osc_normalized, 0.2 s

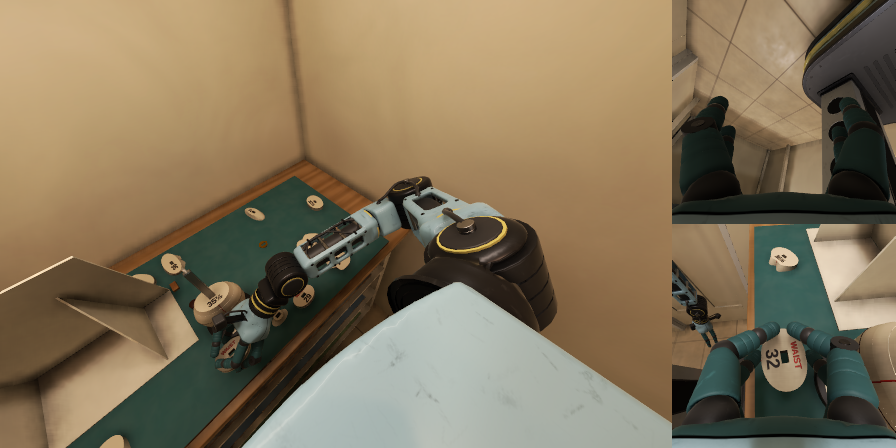R 330 42 947, 8 79 -61, 100 -9 0, 6, tips 19 -12 129, 19 11 129, -19 32 131, -19 -34 131. L -79 289 505, -42 -12 -90, 62 -76 -19, 112, tips 19 66 131, 19 -66 131, -19 -66 131, -19 66 131. Base. Head -46 50. Camera 105 -55 1479, 44 -46 -77, -72 -70 0

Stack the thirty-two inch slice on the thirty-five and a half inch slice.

[0.001, -0.063, 0.281, -0.013, -0.008, -0.002, 0.90, 0.000, 0.000, 0.000, 0.000, 0.000, 0.000, 0.000, 0.000, 0.000, 0.000, 0.000, 0.000, 0.000, 0.000, 0.000, 0.000, 0.000, 0.000, -1.00, 0.000, 0.000, 0.000, 0.000, 0.000, 0.000, 0.000, 0.000, 0.000, 0.000, 0.000, 0.000, 0.000, 0.000, 0.000, 0.000, 0.000]
